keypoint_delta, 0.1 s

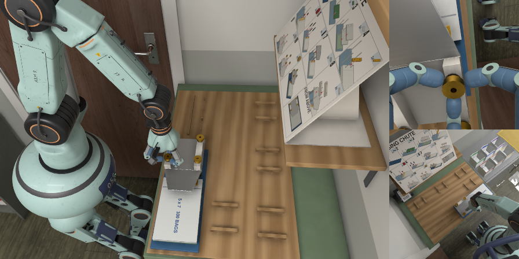R -136 831 592, -1 100 1, -70 -1 71, 27, tips 0 -21 132, 18 10 132, -19 10 133. Base. Camera 932, -5 76 65, 100 6 0

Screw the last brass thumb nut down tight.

R499500500508500517496500483t500503500i497499500m503499500 B500500500
